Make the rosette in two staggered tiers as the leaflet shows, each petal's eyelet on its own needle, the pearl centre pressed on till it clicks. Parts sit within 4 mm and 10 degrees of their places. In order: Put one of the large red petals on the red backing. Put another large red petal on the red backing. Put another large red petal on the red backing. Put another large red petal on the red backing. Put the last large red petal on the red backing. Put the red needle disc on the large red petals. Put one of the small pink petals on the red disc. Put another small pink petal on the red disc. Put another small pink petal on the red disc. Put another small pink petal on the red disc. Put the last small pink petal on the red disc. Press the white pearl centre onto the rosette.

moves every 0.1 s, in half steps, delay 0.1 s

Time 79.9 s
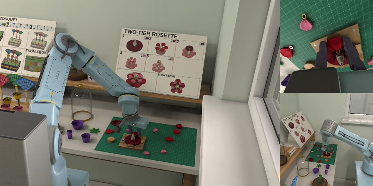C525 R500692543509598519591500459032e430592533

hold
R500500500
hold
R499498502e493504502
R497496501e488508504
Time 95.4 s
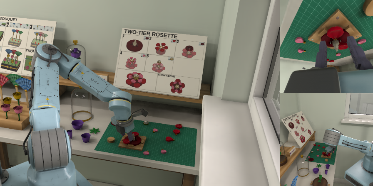C525 R502683525523595520431501572042e418601530

R587482543505484498500
R602492553508480496500
R610498555508478495500
R610498555509478493500
R610500555509478493500
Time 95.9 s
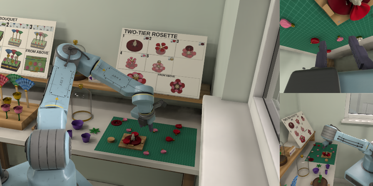C525 R526681537521593529420500560042e443603534

R610502555509480493500
R600508552509482493500
R587516547507482494500
R564524534506488496500
R541528522506492496500
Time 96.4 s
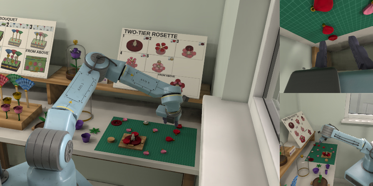C525 R553684551520590538411501545042e466612533

R519522511
R506514507
R500506500
hold
hold
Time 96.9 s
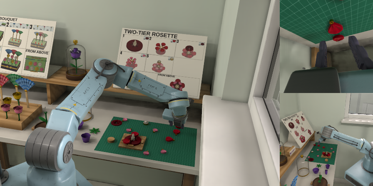C525 R557688553521589541410501543042e469615533

hold
R499502502
R499506502499498502500
R499512502
R499518502499498502500
R498520506
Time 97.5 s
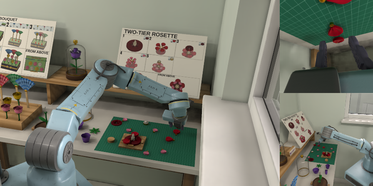C525 R556691553519589541409500542042e470616533

R500520506
R502520507500498500500
R504518508
R502512507
R500506504
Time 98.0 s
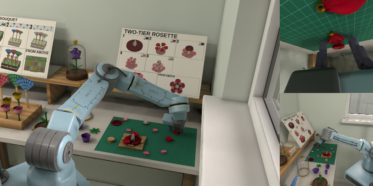C525 R557696555518589541409500541042e471620533

R499504502
R497502501
hold
hold
R500500500500500500486
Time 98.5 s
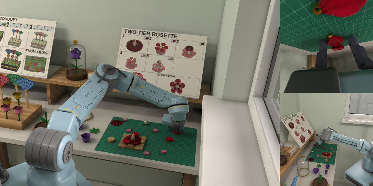C525 R556696555518589541409500541042e471620533

hold
hold
hold
hold
hold
R500500500500500500490
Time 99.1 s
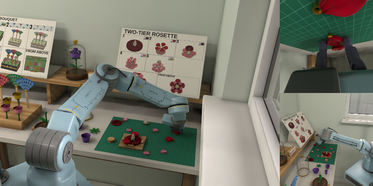C525 R556696555518589541409500541032e471620533

hold
hold
hold
hold
hold
R500494500
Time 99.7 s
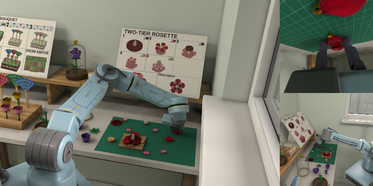C525 R556696555518589541409500541032e471620533

R498486499499502502500
R491478495499508502500
R481474489497516503500
R463480478494528504500
R450488469493540506500
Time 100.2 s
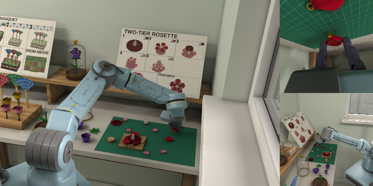C525 R552691553521591536415499552032e464616534

R437490462493550506500
R429490457494558504500
R425492455495562502500e408468500
R423492454496562500500e410468495
R422492456496562499500
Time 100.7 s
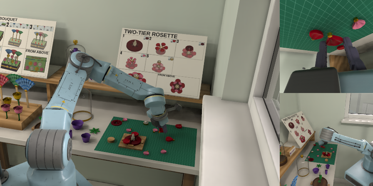C525 R533688541533593517453500588032e441608535

R422492458498562495500
R427494460500558494500
R430496464501554492500
R444502473501542492500
R460506481501530492500e453502489
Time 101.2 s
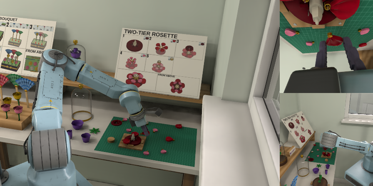C525 R514686531543590498502501600032e416609533

R479510488500518496500e479494492
R491510495501508498500e497492497
Re503496499
hold
hold
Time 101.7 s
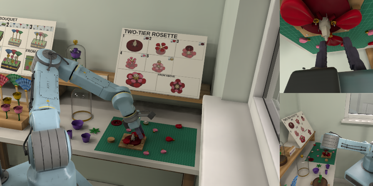C525 R511688529545589495511500599032e414608532

hold
R498500499498500499500
hold
R498504499498498499500
R501508498
R500512500
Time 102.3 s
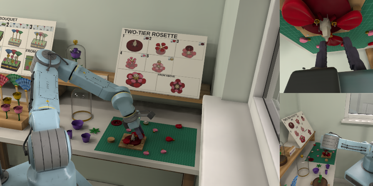C525 R511689529545589494510502600032e413609532

R500514500
R500512500
R500508500
hold
hold
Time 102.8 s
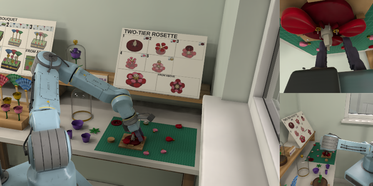C525 R511691529545589494510502600032e414610533

R500500500500500500510
R500500500500500500507
hold
hold
hold
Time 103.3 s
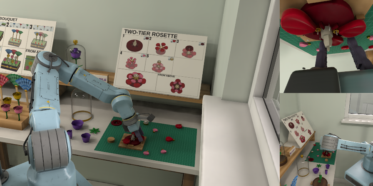C525 R511691529545589494510502600039e414610533

hold
R499496497
R496492499
R496488500
R505482504499502502500
R519476505500502506504
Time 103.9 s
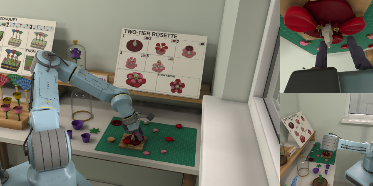C525 R510689529545589494510502599039e414608532

R549482512501502509500
R577490516502502511500
R597496519501504515500
R600498518503504516500
R584504514501504513500
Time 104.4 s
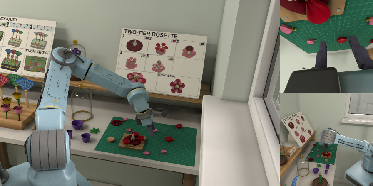C525 R528686533535593493513502599043e439607535

R562508510501502509500
R535510509502500505500
R514512503
hold
hold
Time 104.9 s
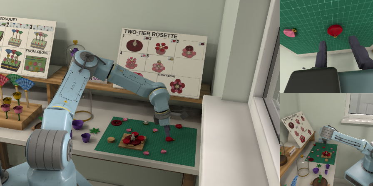C525 R540689535529596494514502599043e450609535

R502500501
hold
hold
R497504501
R497508501500502500500
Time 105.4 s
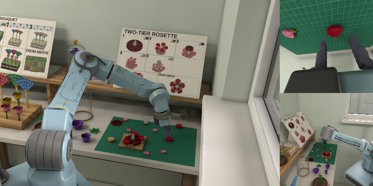C525 R540689535529596494514502599043e450609535

R497516501
R497522501
R499524502
R502522501
R504518500
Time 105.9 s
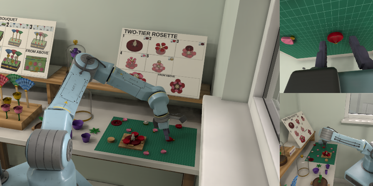C525 R540694535529596494515502599043e450612536

R503512499
R501504503
R500500504
hold
R500500500500502500500
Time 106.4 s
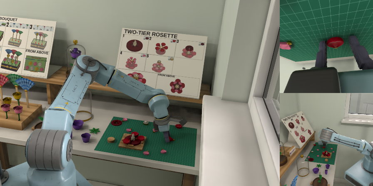C525 R540696536529596494515502599043e451614536

R500500500500502500485
hold
hold
hold
hold
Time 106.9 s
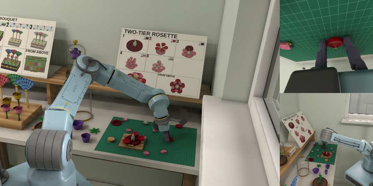C525 R540696536529596494516502599033e451614536

hold
hold
R500500500500500500490
hold
hold
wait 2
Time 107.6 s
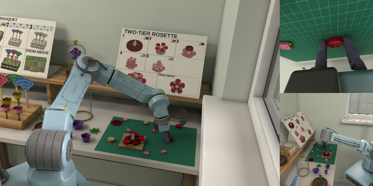C525 R540696536529596494516502599032e451614536

R500494500
R496486500
R489474502
R480464503500502500500
R459456502500506500500
R435454502500510500500
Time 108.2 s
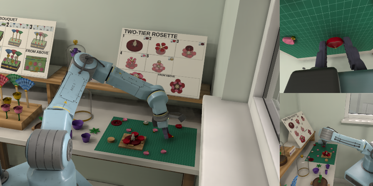C525 R537689536529596494517501599032e445608535

R409460503499518502500
R391470500499524502500
R383486499499526502500
R381496499499526502500
R390508498499524502500
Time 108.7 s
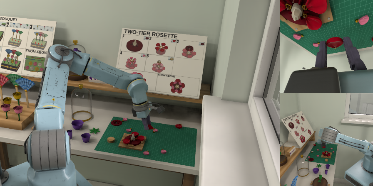C525 R510681537527596489535501594032e418602531

R403518496498522499500e423502478
R430526493498518499500e445510486
R457528490500512500500
R483524489
R495516490
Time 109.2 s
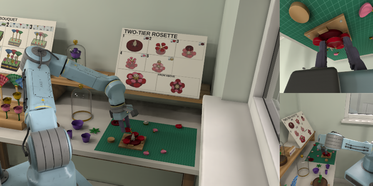C525 R490687534525596484550501587032e404605528

hold
R501502498
hold
hold
R502500501
R503500499498502499500
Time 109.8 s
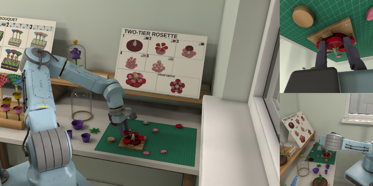C525 R490688534525596484550502587032e405605528

R503502499
R503504499
R503508499
R500512500
R500512500
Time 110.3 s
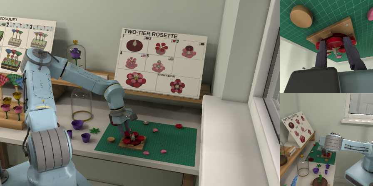C525 R491690533525595483551502586032e405606529

R500510500
R500508500
R500506500
hold
hold
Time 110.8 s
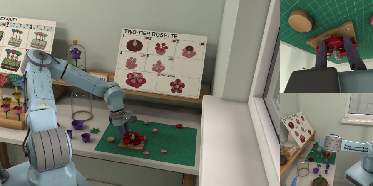C525 R491691533525595483551502586032e405608529

R500500500500500500510
R500500500500500500507
hold
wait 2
R498498499
R498496499
